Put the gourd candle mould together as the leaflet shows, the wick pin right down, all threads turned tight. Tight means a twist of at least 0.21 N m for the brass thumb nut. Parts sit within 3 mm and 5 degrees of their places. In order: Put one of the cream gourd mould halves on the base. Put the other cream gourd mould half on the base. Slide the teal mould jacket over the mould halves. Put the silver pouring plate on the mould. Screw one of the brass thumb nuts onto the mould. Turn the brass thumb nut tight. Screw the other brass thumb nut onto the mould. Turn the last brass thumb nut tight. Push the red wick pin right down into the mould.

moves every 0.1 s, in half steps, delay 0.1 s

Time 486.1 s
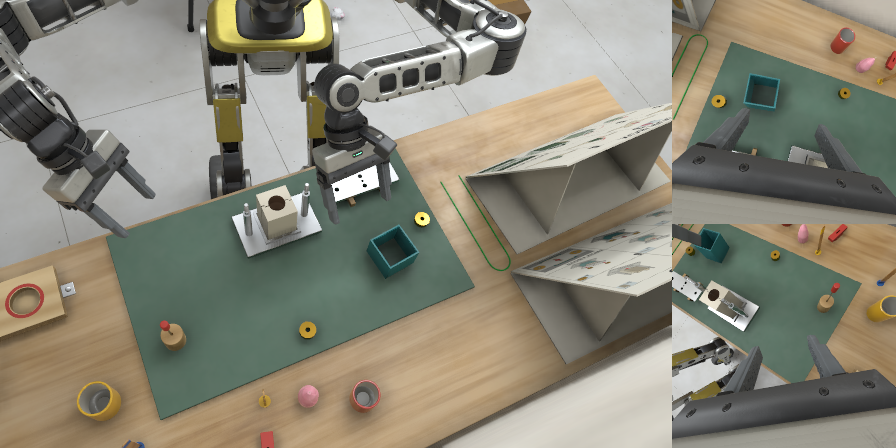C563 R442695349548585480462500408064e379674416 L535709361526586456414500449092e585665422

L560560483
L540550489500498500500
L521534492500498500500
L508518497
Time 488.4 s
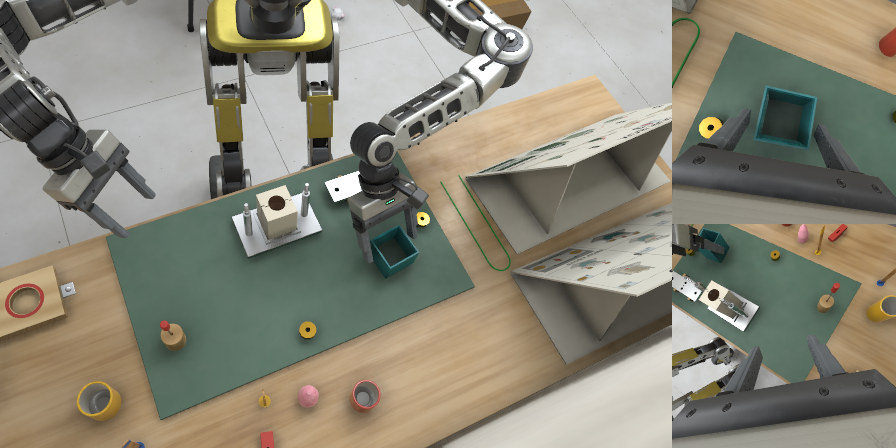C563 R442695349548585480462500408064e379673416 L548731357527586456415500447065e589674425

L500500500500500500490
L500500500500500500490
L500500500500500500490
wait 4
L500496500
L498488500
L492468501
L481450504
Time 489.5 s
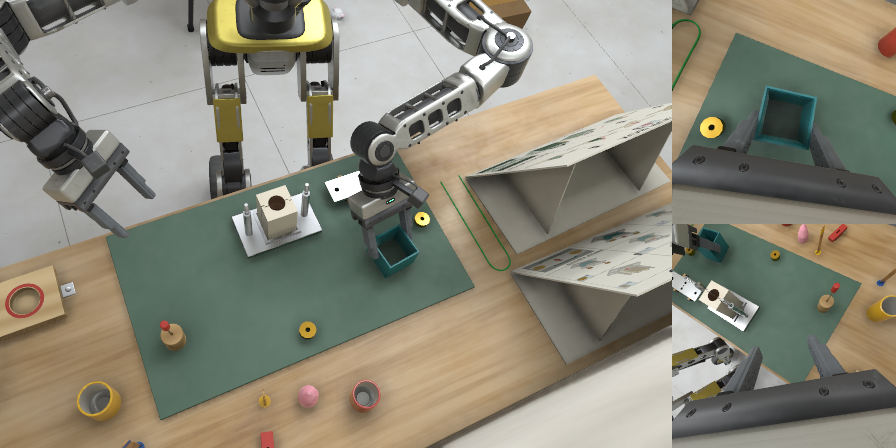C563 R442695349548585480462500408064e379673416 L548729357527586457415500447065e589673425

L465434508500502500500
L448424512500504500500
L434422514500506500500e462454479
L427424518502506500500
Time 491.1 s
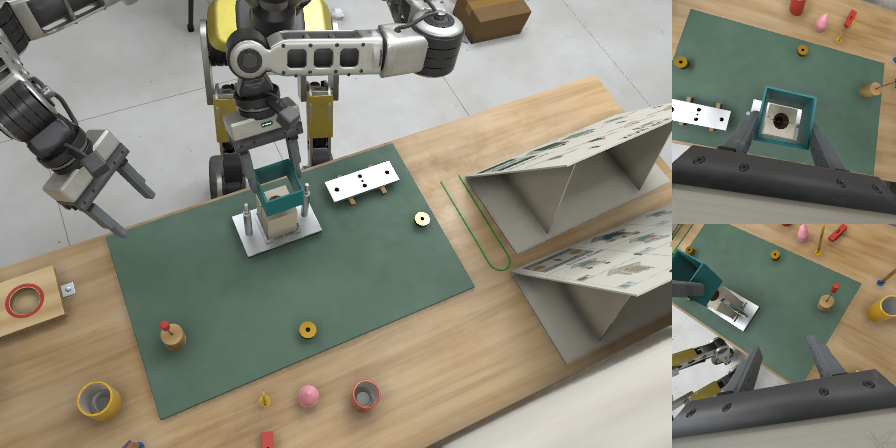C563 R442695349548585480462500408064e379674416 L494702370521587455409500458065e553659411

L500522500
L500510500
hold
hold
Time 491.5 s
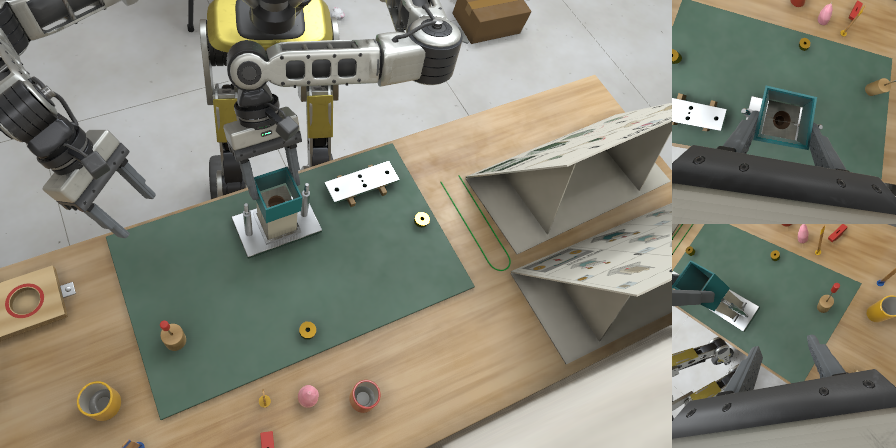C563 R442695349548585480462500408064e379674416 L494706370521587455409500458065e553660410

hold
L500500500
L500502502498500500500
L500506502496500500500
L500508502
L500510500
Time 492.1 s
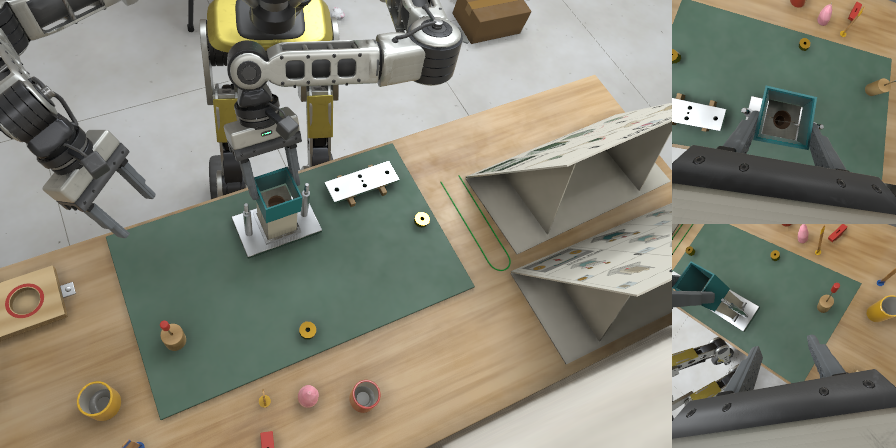C563 R442695349548585480462500408064e379674416 L494707370521586453409499458065e553661410

L500510500
L500510500
L500508500
L500506500
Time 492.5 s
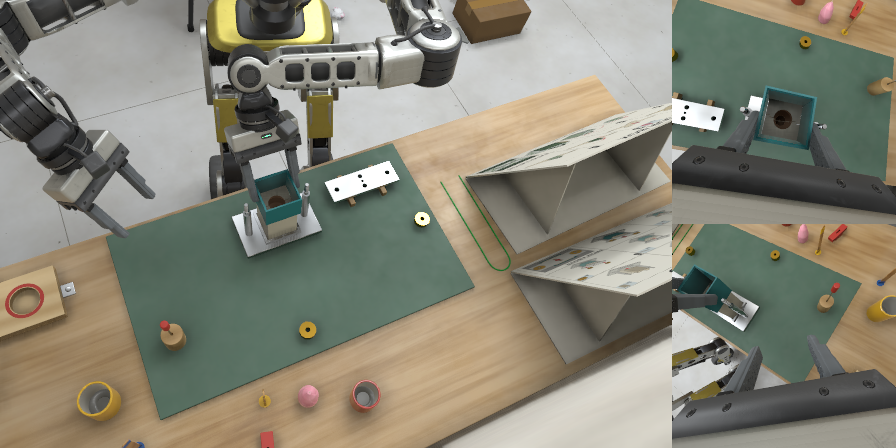C563 R442695349548585480462500408064e379674416 L494709370521586453409499458065e553662410

hold
hold
hold
L500504500
L500510502
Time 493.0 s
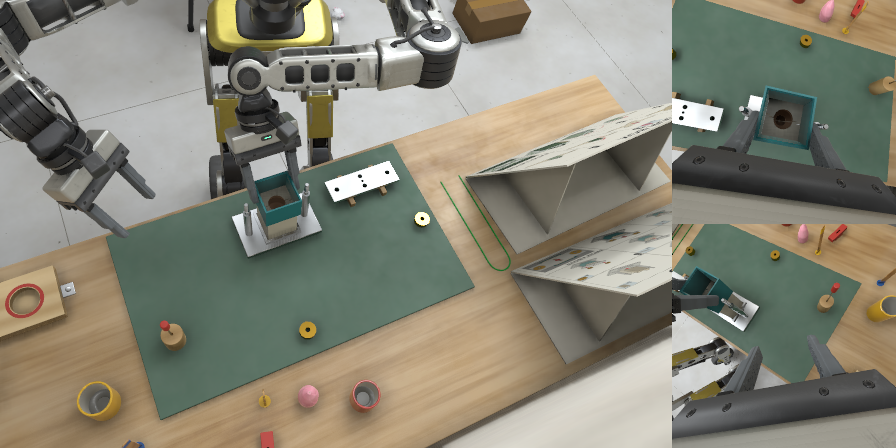C563 R442695349548585480462500408064e379674416 L494710370521586453409499458065e553662410

L500524502
L500536502
L498544500
L498546500
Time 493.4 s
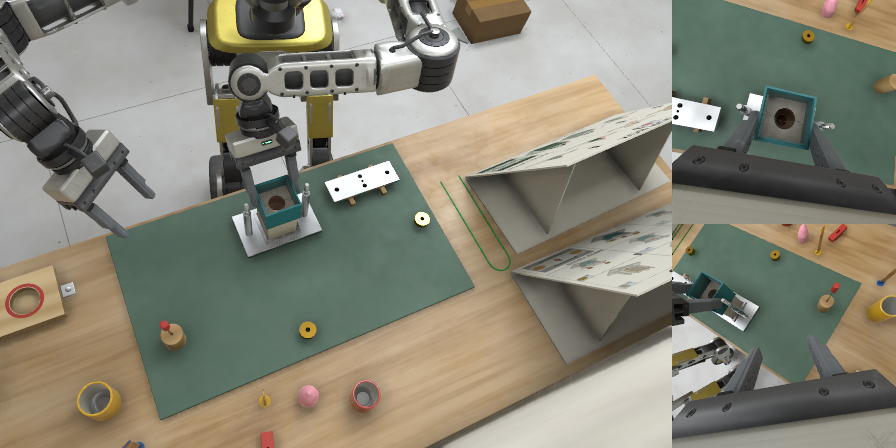C563 R442695349548585480462500408064e379674416 L494716370521586453409499458065e553666410

L500542502
L500538502
L500528502
L500518500
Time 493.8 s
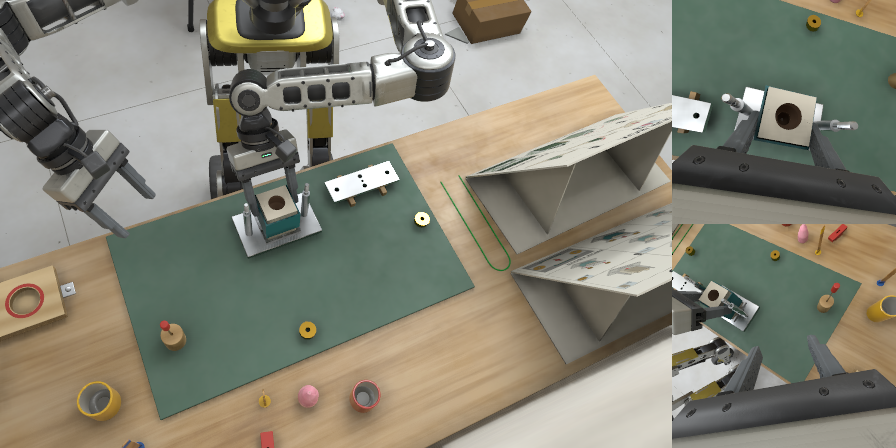C563 R442695349548585480462500408064e379674416 L494725370521586453409500458065e553670409

L500508500
hold
hold
L500500500
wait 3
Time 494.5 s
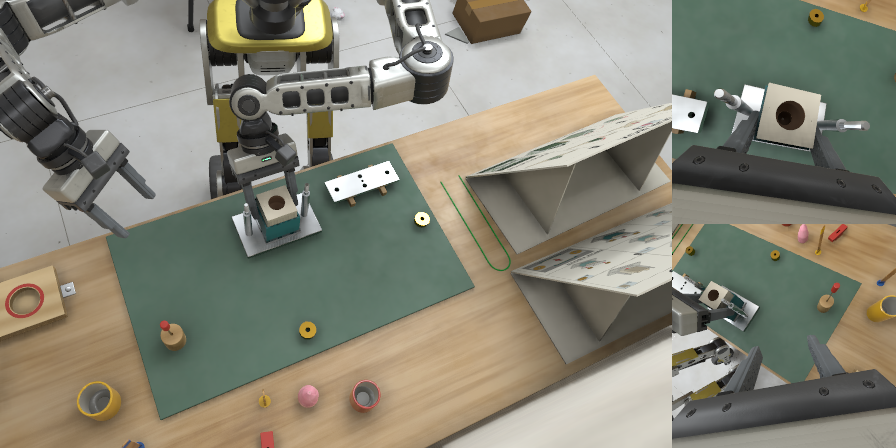C563 R442695349548585480462500408064e379674416 L494726371521586453409500458065e553670409

L500500500500500500510
L500500500500500500506
hold
hold
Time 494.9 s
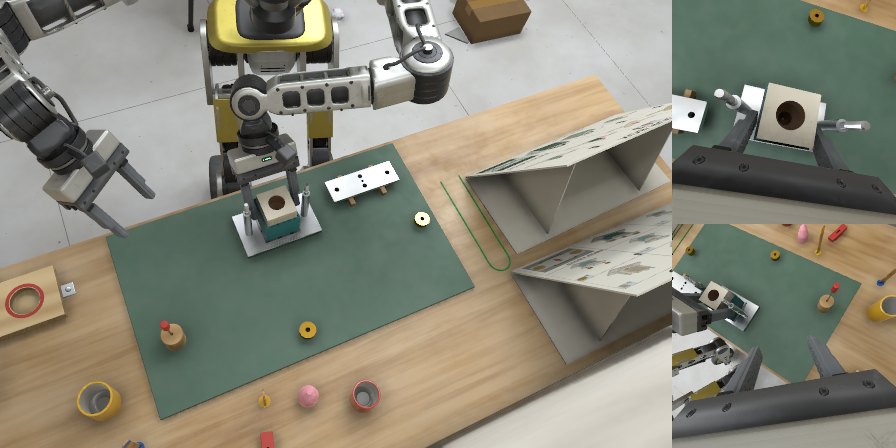C563 R442695349548585480462500408064e379674416 L494726371521586453409500458071e553670409

hold
L500498500
L498486502
L498462504
L497436506
L499416506
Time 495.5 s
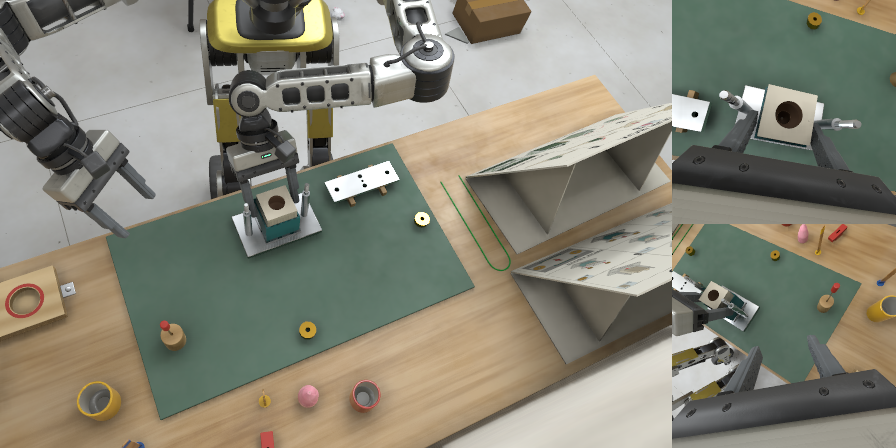C563 R442695348548585480462500408064e379674416 L493720371521586453409500458071e553666409

L500408504500502500500
L504410502500504500500
L514426504500514500500
L527458509502528500500
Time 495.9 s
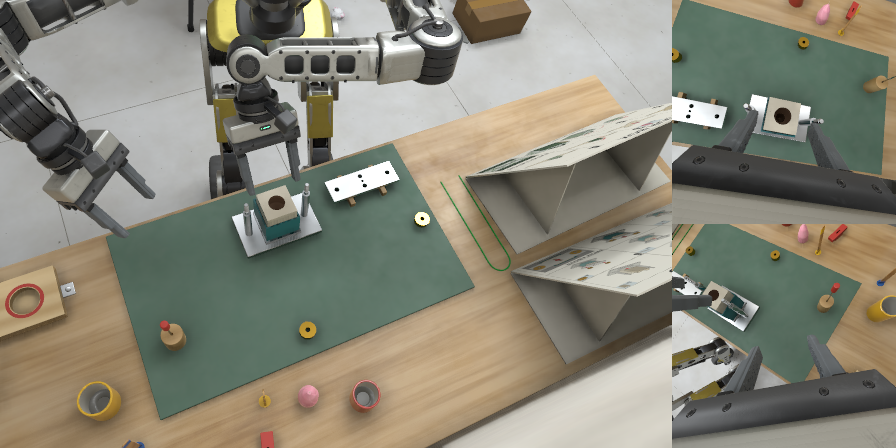C563 R442695349548585480462500408064e379674416 L494702372520586452408499461071e555657411

L542492517504544500505
L555520525504558500500
L563536532504568502500
L566546534506572501500
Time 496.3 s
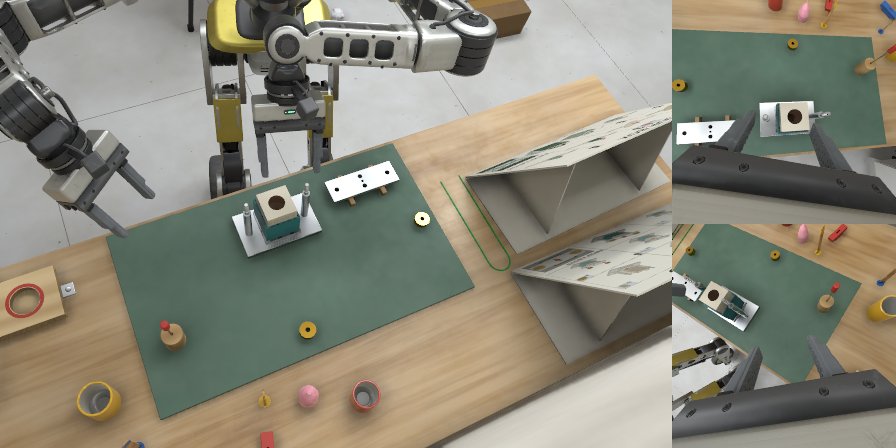C563 R442695349548585480462500408064e379674416 L503701376502587450400499496076e577662418

L566548536506572499500
L566546536504572498500
L568544536504572498500
L570546537504574498500
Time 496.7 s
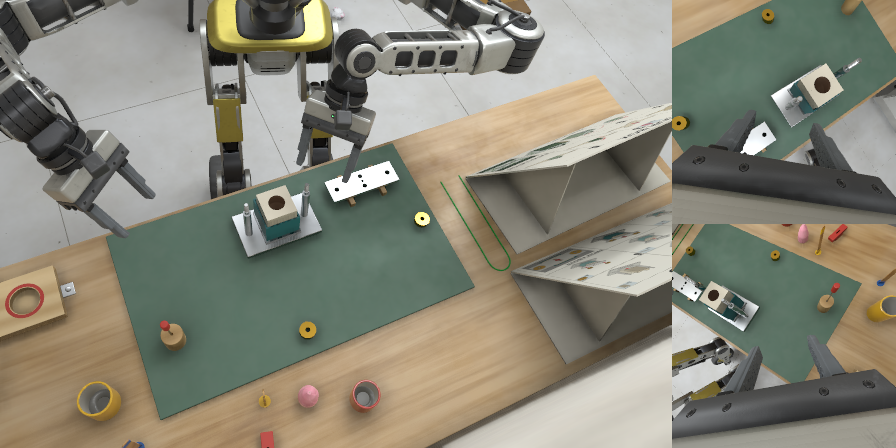C563 R442695349548585480462500408064e379674416 L518711384477589459412499547076e599672435

L568546536504572497500
L564546534502566496500e546518572
L553544528502556496500
L536538520500540498500
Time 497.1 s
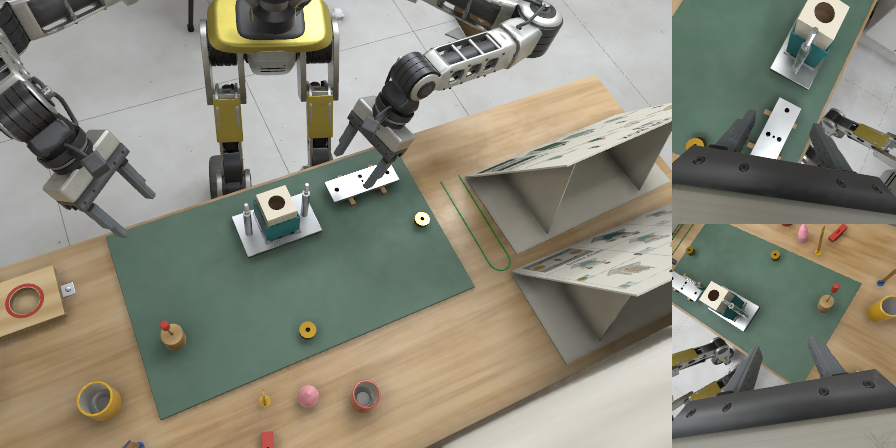C563 R442695349548585480462500408064e379674416 L532721392462590477445498583076e609677450

L521530513500524498500
L509520505
L502510500
hold
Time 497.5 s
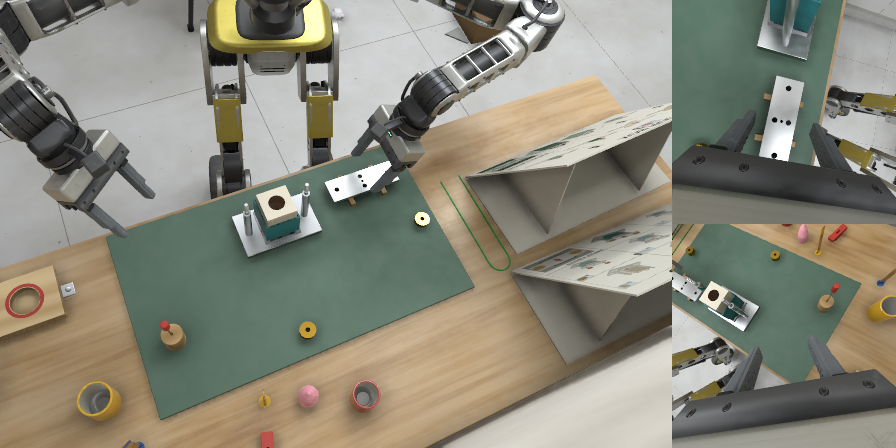C563 R442695349548585480462500408064e379674416 L536726394460590483458498591076e610679452

hold
hold
L498502500500502500500
L498508500
L498518500498500500500
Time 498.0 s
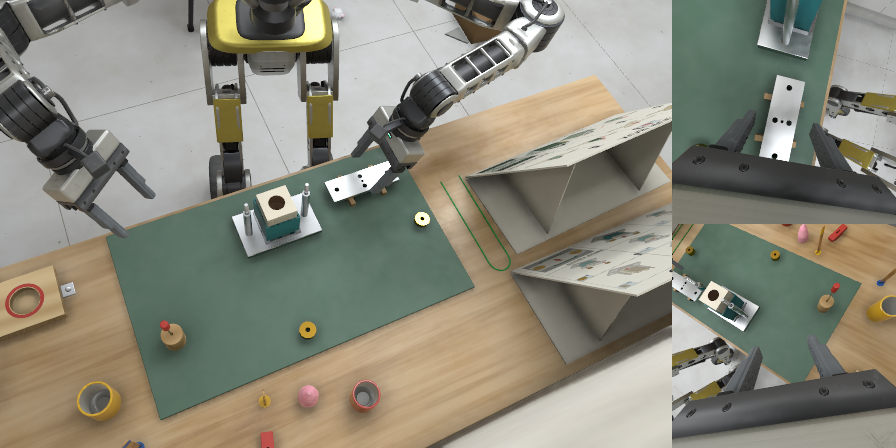C563 R442695349548585480462500408064e379674416 L535727394460590484459498591076e610679452

L496526500
L496530500498500498500
L496528500
L496518500
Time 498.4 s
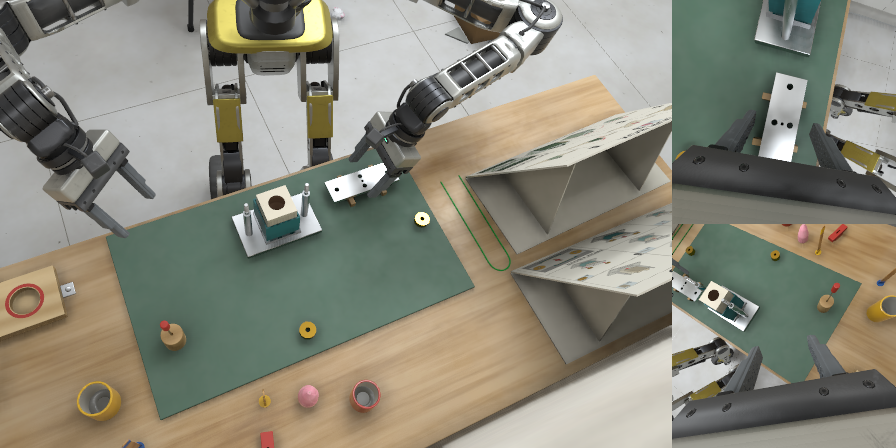C563 R442695349548585480462500408064e379674416 L535732394461590483459500591076e610681451

L498510498
hold
hold
L500500500500500500460
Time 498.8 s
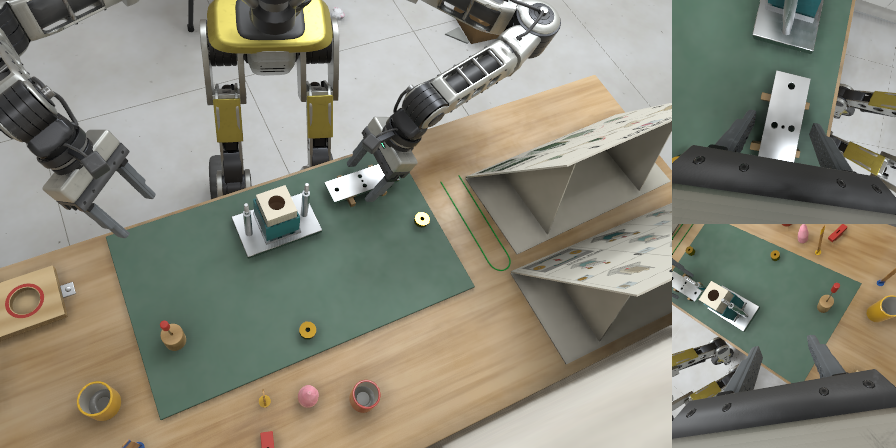C563 R442695349548585480462500408064e379674416 L534734393461590483459500591076e609682451

L500500500500500500460
L500500500500500500460
L500500500500500500460
L500500500500500500490
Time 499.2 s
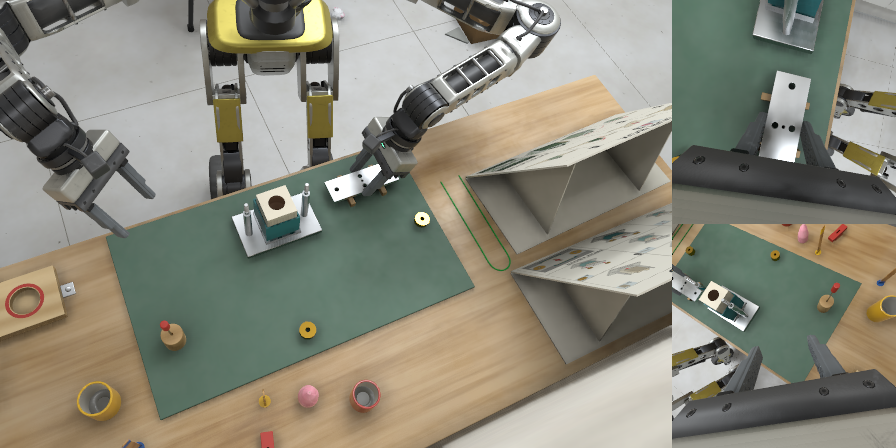C563 R442695349548585480462500408064e379674416 L534734393461590483459500591048e610682451

L500500500500500500490
L500500500500500500490
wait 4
L500494500
L500486500
L500462500
L500440498
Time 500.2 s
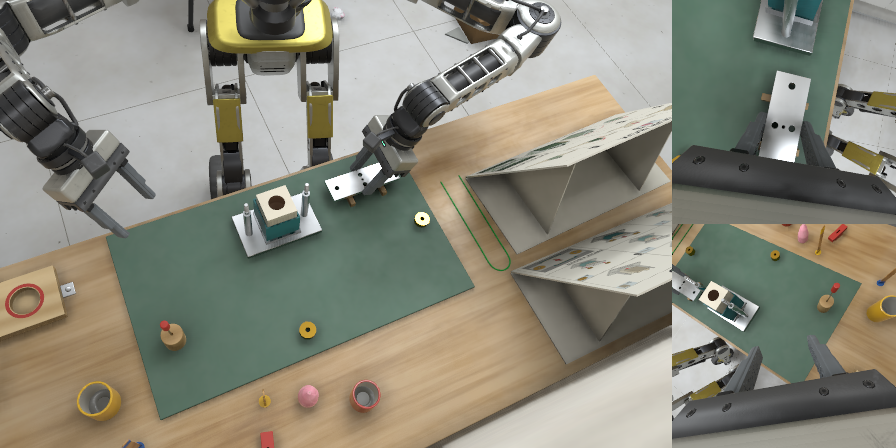C563 R442695348548585480462500408064e379674416 L534731393461591483459500591048e610681451

L493420493
L481410488
L464410478e477462457
L449418468e465462441
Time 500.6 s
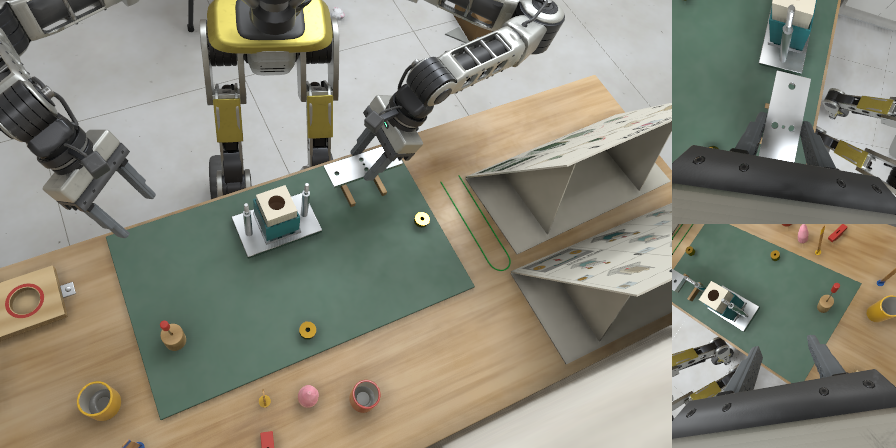C563 R442695349548585480462500408064e379674416 L531713391461591483459500591048e607674445

L438428460e452462432
L429436455502500502500e442468429
L423448453e434468430
L417464450
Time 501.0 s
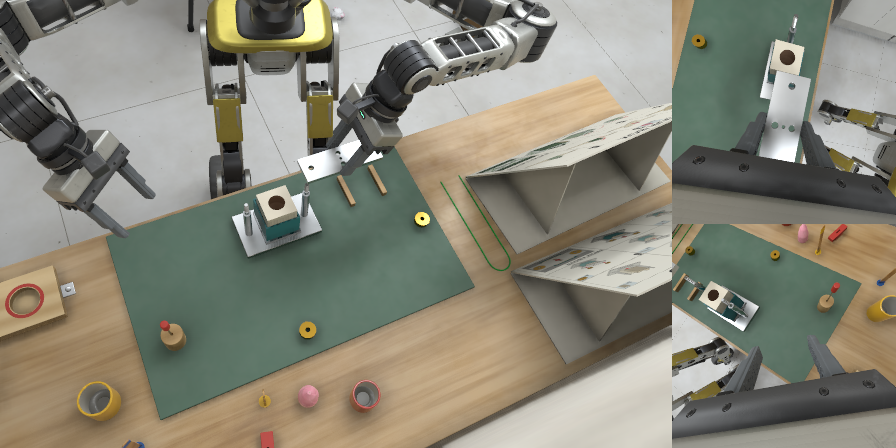C563 R442695349548585480462500408064e379673416 L516699381461591484459498591048e595667430

L416482448
L417500450500500500500
L429518457
L442530465
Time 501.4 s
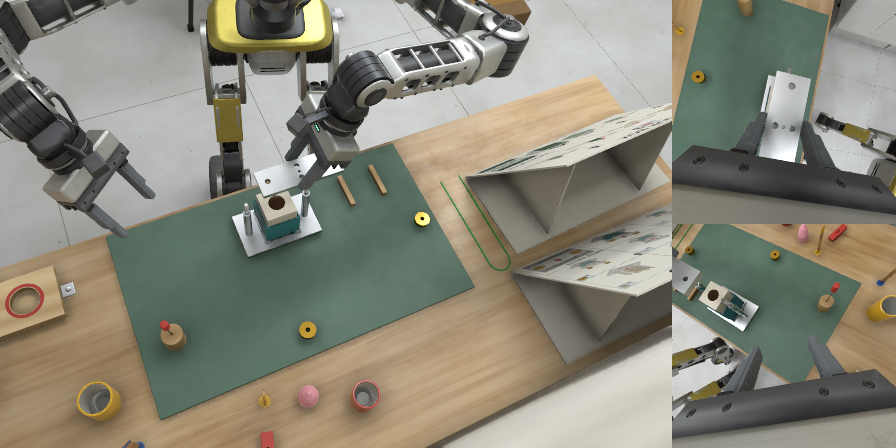C563 R442695348548585480462500408064e379673416 L499698371461591484459498591048e579665419

L464534478
L485530490
L497518496
L500510500
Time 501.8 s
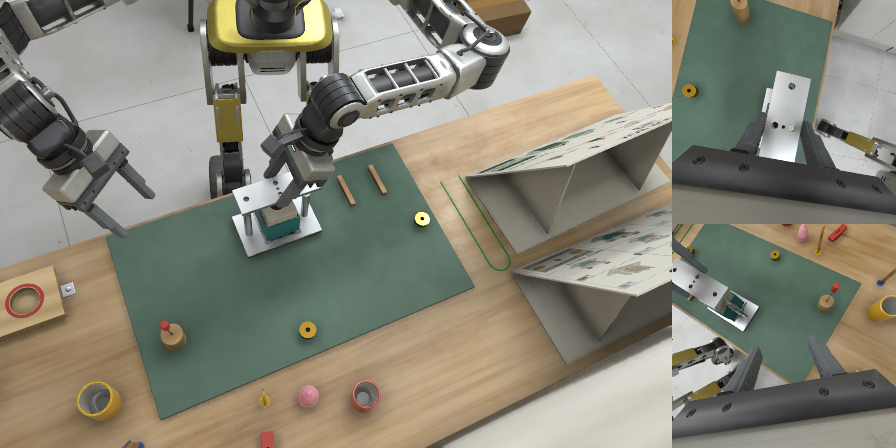C563 R442695349548585480462500408064e379673416 L494704368461591484459498591048e575667416

hold
L500502500
L500500500
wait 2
L500500500
L500504500
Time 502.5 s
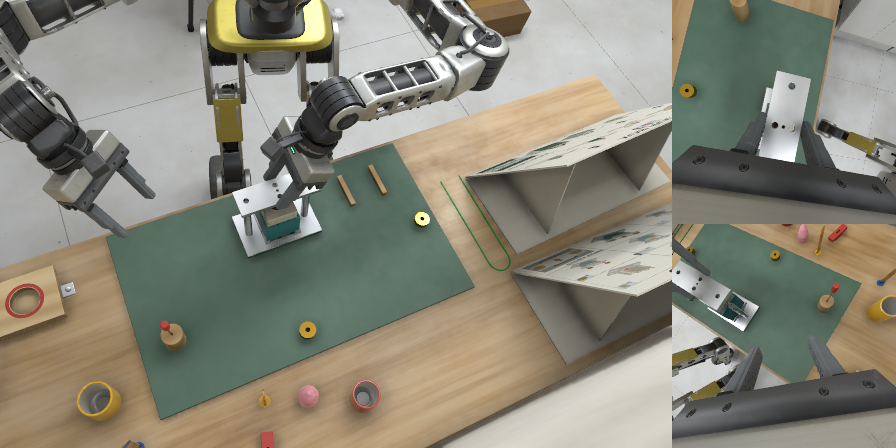C563 R442695349548585480462500408064e379673416 L494705368461591484459498591048e575668416

L500508502498498500500
L500510502
L500510502
L500510500
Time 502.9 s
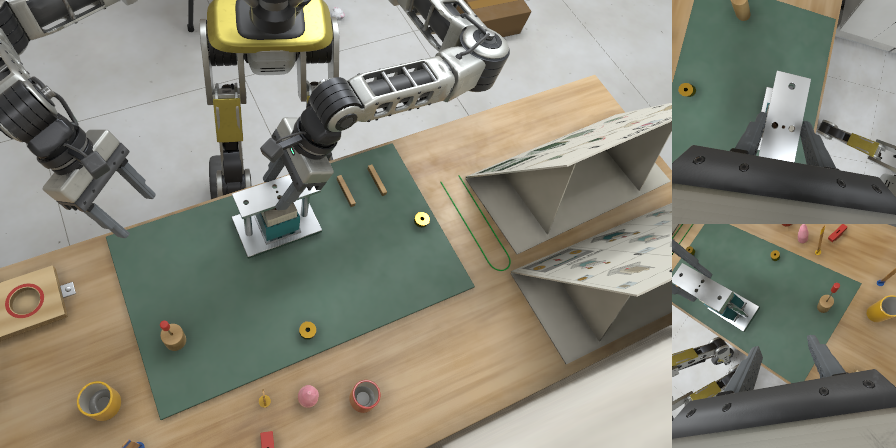C563 R442695349548585480462500408064e379673416 L493707368461590483458499591048e575669416

L500510500
L500510500
L500512500
L500512500
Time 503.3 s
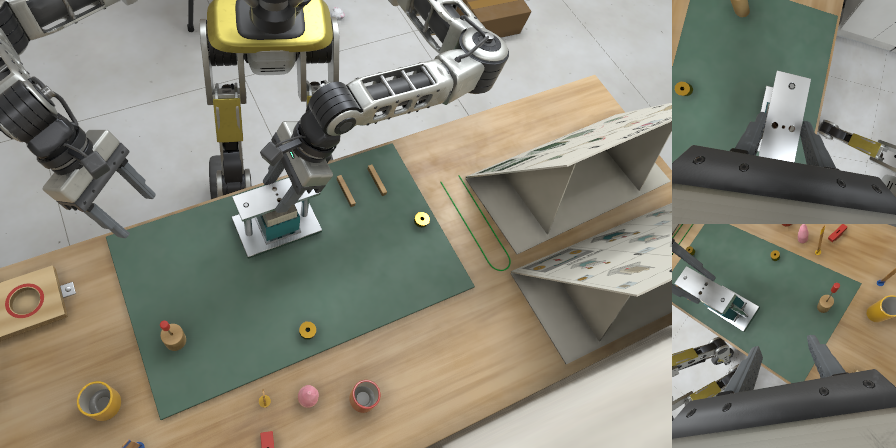C563 R442695349548585480462500408064e379673416 L493710368461590483458499591048e575670416

L500510500
L502510500
L502510500
L500510500
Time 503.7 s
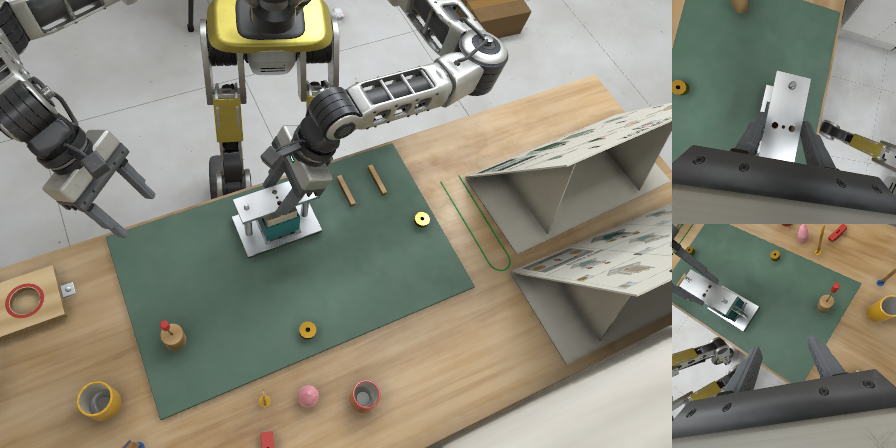C563 R442695349548585480462500408064e379673416 L494712368461590483458499591048e576671416

L500510500
L500512502
L500508500
L500504500
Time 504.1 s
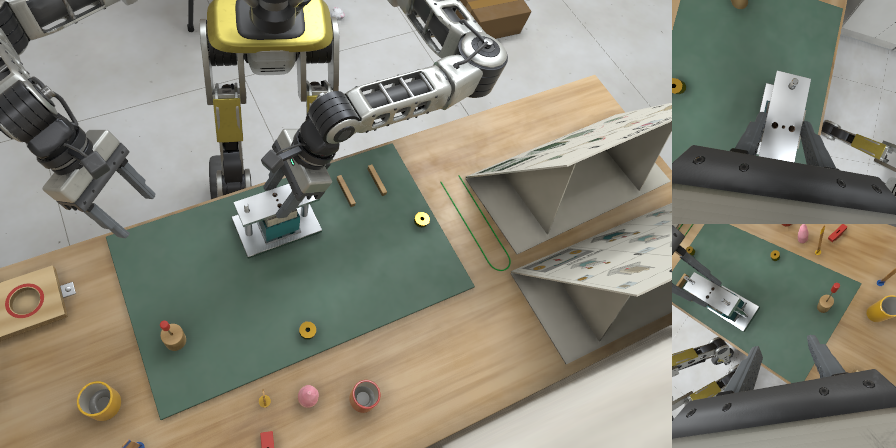C563 R442695349548585480462500408064e379673416 L494714368461590483458499591048e576672416

hold
hold
L498502502500502500514
hold
L500500500
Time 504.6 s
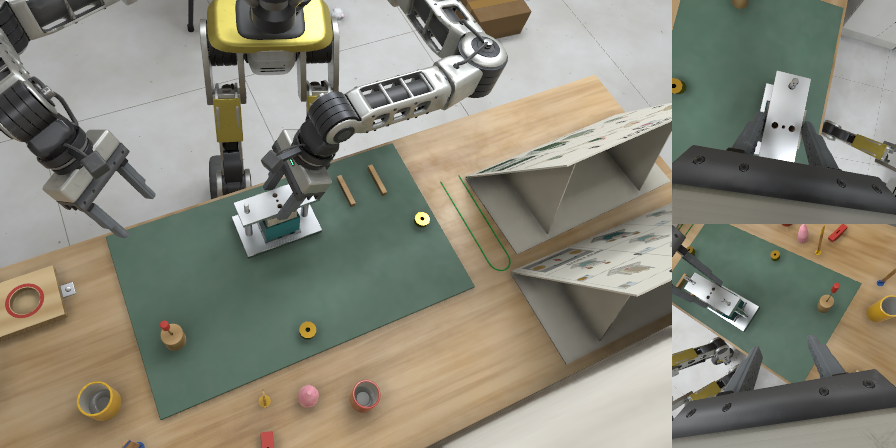C563 R442695349548585480462500408064e379673416 L493714368461590483459500591062e576672416

hold
R502500498500500500488 L500498500
R506502497500502500500 L500494500
R521510490500506500500 L506484503500496500500
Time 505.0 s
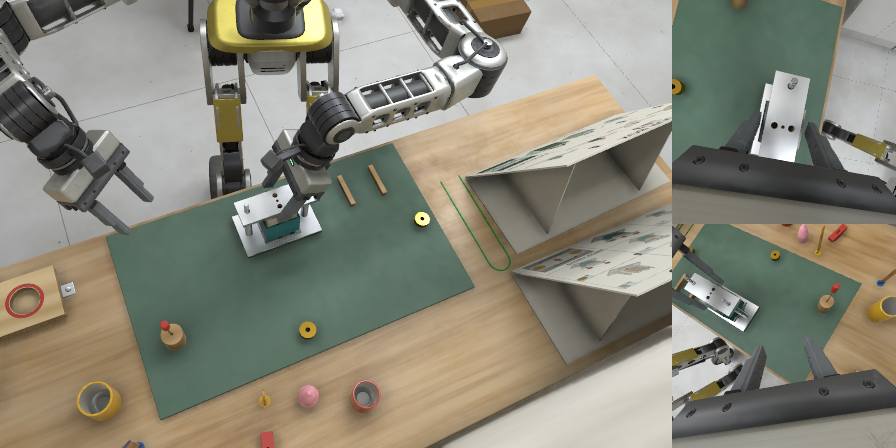C563 R443695348548585480461500408052e379673416 L493714368461590483459499591062e576672416

R542520483500512500500 L517470508500492500500
R564528473498518498500 L538462519500482502500
R581534465498524498500 L561462529500472504500
R589538460498526498500 L580466540498464504500
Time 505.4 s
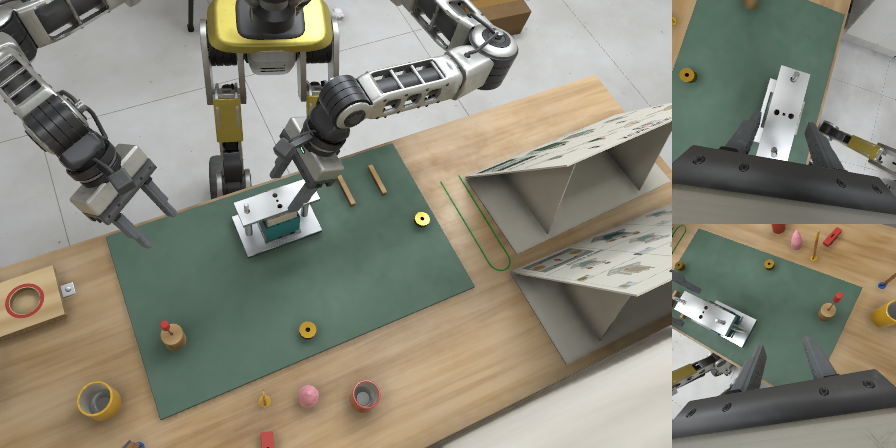C563 R455701343546585474450500413052e385675410 L501707372462590478447499585062e583669421

R594540459498528498500 L591472547498458504500e581478568
R592540459498528498500 L595474550498454504500
R592540459498528498500 L597474552498454504500
R594540459496528498500 L599476550498456504500
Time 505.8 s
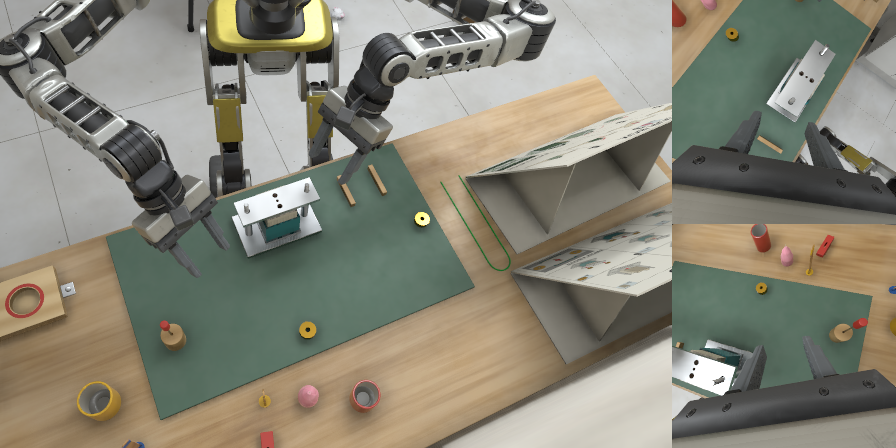C563 R475709334541584464434501425052e400677401 L521701383469588464423499564062e600665437

R594540459496528498500 L599476550498456504500
R592540459496528498500 L589478547496458502500
R590540458498528498500 L578482540498464500500
R587542460498526500500 L557486529498474500500
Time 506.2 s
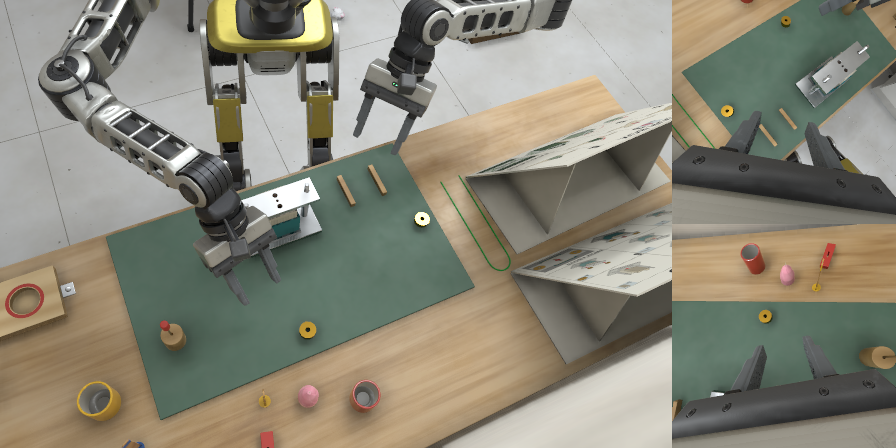C563 R495718325534583455420501440052e420679395 L540696393480586453407499538062e611666455

R583542462496524500500 L532492516500486500500
R566540468496520500500 L513498506500494500500
R545534475498514500500
R524526485500510500500
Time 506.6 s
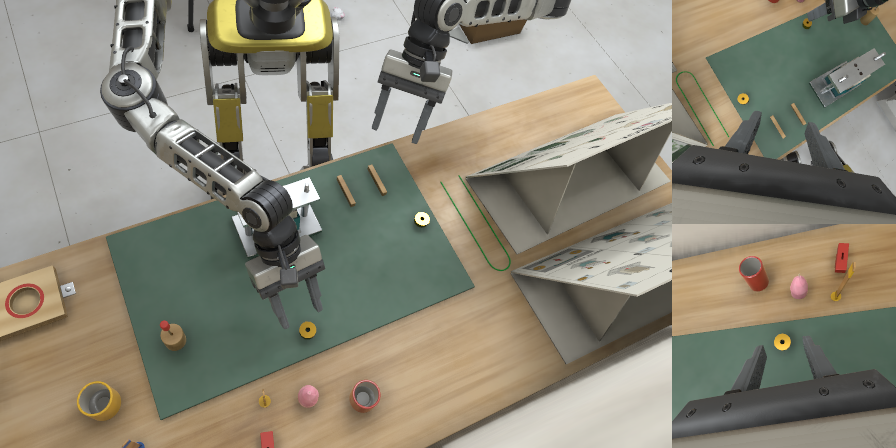C563 R509726319528582450412500452052e440682394 L545695395483586452405499531062e612666459

R511516493
R502508496
hold
hold
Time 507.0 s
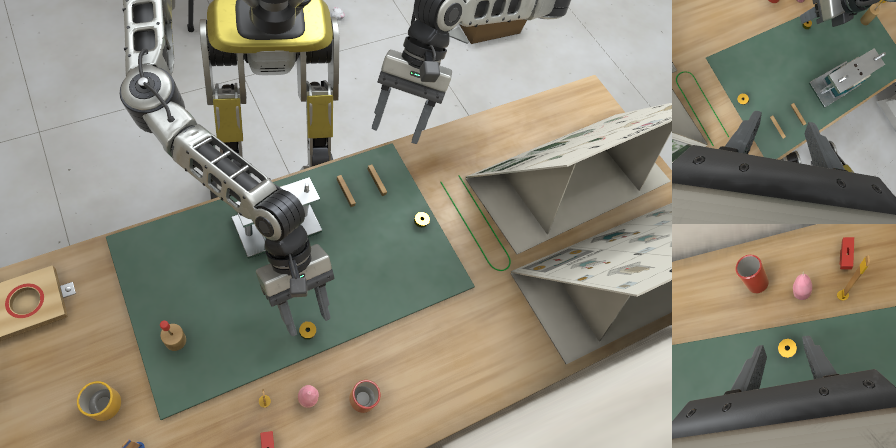C563 R511729318526582449411500454052e443683395 L544695395483586452405499531062e612666459

hold
R498502498
R498508498498500500500
R500520496
R501528494
